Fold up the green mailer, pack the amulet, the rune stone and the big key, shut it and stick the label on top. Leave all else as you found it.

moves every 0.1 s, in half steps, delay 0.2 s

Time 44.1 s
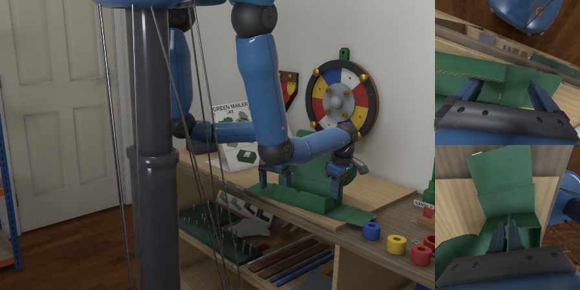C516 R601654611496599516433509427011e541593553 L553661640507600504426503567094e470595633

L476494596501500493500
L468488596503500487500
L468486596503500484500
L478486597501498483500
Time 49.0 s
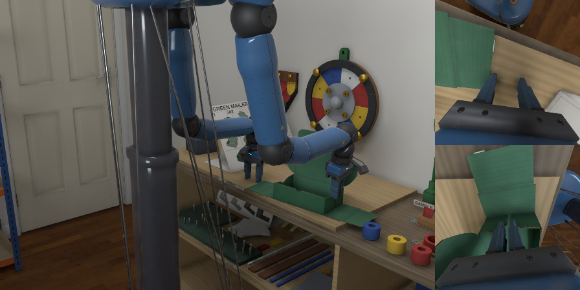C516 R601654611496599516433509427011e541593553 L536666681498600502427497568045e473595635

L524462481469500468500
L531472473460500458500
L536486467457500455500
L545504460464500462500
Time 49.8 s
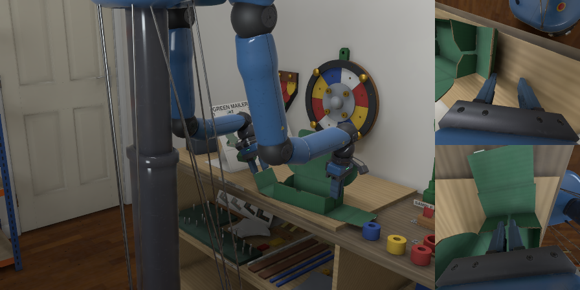C516 R601654611496599516433509427011e541592553 L547659672536587466436550559045e472595635

hold
hold
hold
L515492489513486479500
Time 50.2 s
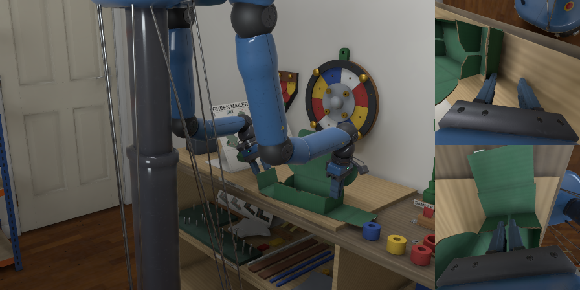C516 R601654611496599516433509427011e541592553 L547659671537586465437551559046e472595635

L524480478524470457500
L527476471523464449500
L532476469518462447500
L535484465513464451500
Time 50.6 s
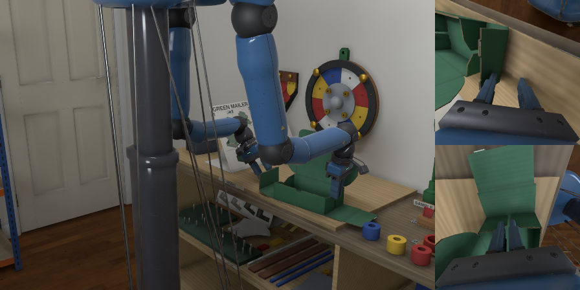C516 R601654611496599516433509427011e541592553 L551657668558579481440558555046e459594622

L540492463511466457500
L537494463511476472500
L533488465509488492500
L534482466509496502500
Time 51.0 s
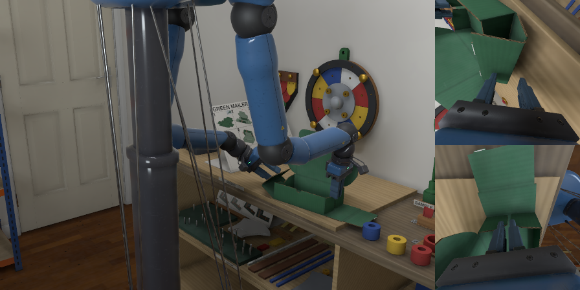C516 R601654611496599516433509426011e541592553 L558654661583555507448572547046e445591619

L533486470512502510500
L532494475514504517500
L529498478516502521500
L527502481518500526500
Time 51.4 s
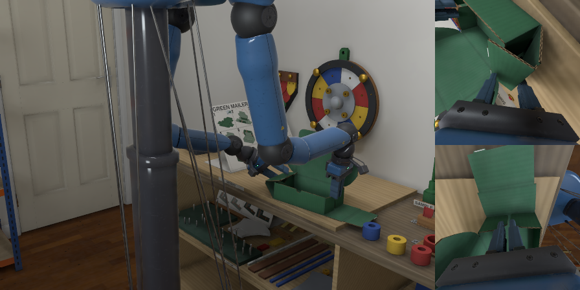C516 R601654611496599516433509427011e541592553 L564650654581557514445565552046e445591626

L524510484528500535500
L522518487537502542500
L514528493544500548500
L507536498547500550497
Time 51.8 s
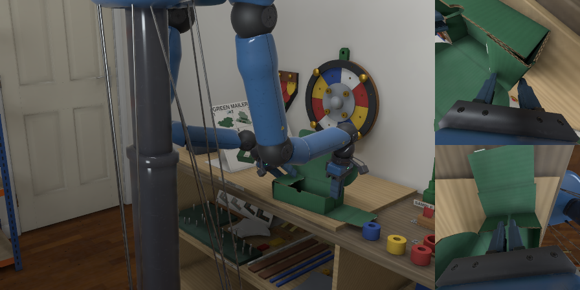C516 R601654611496599516433509427011e541592553 L569651649567570526433540563046e454594632

L500540506547500550500
L494534510539500544460
L494520513522500527460
L499512510505500507490
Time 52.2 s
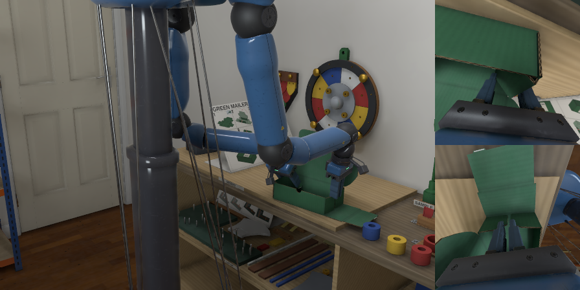C516 R601654611496599516433509427012e541592553 L569657649539576552427491568043e471595632

L502510510497500500490
L499510510497498500490
L498506509495498496474
L495504509494498492500
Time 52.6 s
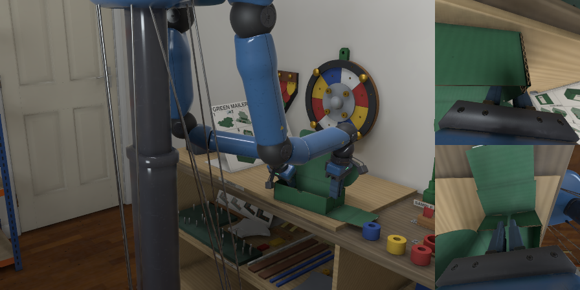C516 R601654611496599516433510427012e541593553 L568659651536576555428485568026e471595632

L496502507494498495500
hold
hold
R504502501500500500500 L504502501500500500500
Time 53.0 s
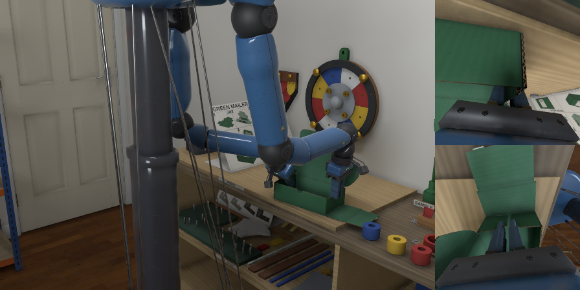C516 R601654611497599516433510427012e541593553 L568659651541577550428493569015e468595633

hold
hold
hold
hold
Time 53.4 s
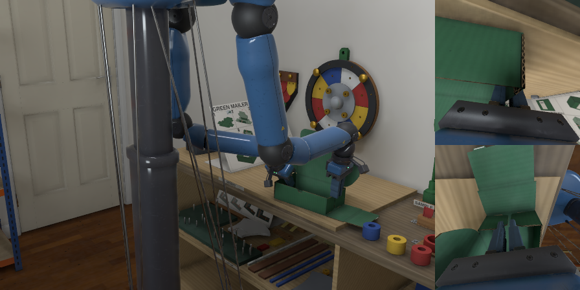C516 R601653611496599516433510427013e541593553 L568659651542577549428495569013e467595633

hold
hold
hold
hold
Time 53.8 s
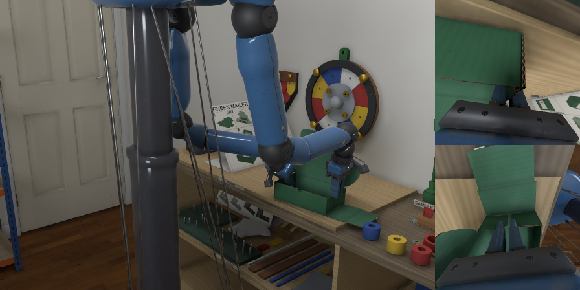C516 R601653611497599516433510427013e541593553 L568659651541577549428495569013e467595633

hold
hold
hold
L502506501498500499507
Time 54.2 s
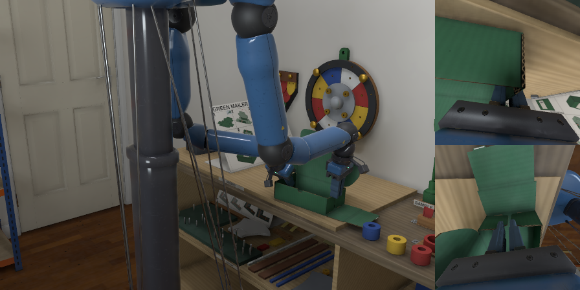C516 R601653611497599516433510427013e541593553 L568659651541577549428495569013e467595633

L503510503495500496500
L503516503497500497500
L503520503
L503528503
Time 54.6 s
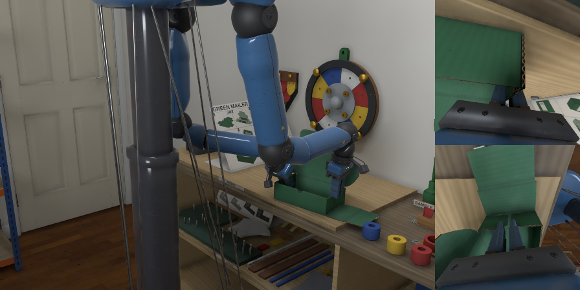C516 R602653611497599516433510427012e541592553 L568659651543577547428498569013e466595633

L503530503500498500507
L502530504
L502530504
L502532504
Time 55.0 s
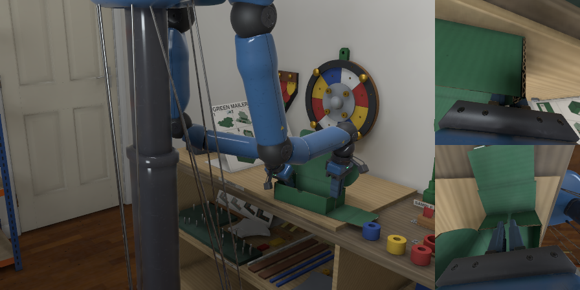C516 R601653611497599516433510427013e541592553 L568662651544577547428499569015e467595633

R503504500 L502536504503500500500
R503482500 L503534505
R505464497499504502533
R514480475497526503500
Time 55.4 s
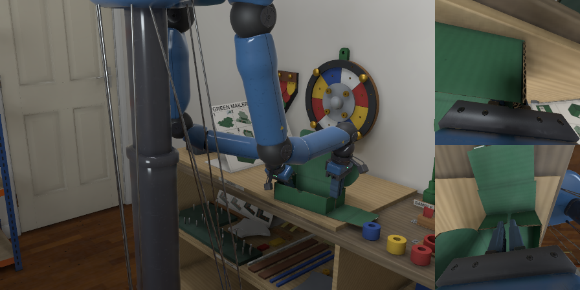C516 R601653611497599516433510427013e541593552 L568663651542579545428499569014e468595633

R521510447496548505500
R525522437493558505500
R528524440493558505500 L505528507508500497507
R534524448495558503500
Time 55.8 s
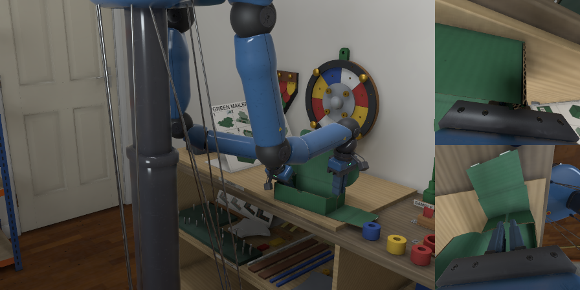C516 R603650603499599515417507445028e538593549 L568663651542579545428499569014e468595633

R542522454495560503500
R551520465493560505500
R557520473492558503500
R567518480493558502500
